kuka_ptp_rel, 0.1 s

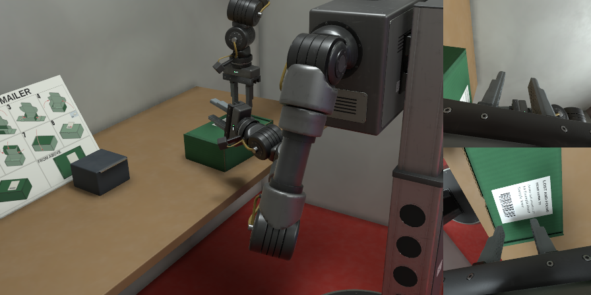R joints 109 6 -114 107 -63 12 -74, 466 -55 155, 1 0 -100, 99 -10 1, 44. L joints 1 27 -64 138 55 -15 -105, 438 131 199, 95 -25 16, -17 -2 98, 40. Torso joints 715. Base. Camera -397 1262 730, 53 -74 -42, -82 -57 -5

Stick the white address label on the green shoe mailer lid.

R: PTP_REL {A1 1.98, A2 3.25, A3 0.19, A4 2.52, A5 -0.60, A6 1.19, A7 -0.90}
R: GRIP(46.3)
L: PTP_REL {A1 0.10, A2 2.76, A3 0.56, A4 0.42, A5 -0.04, A6 0.06, A7 2.52}
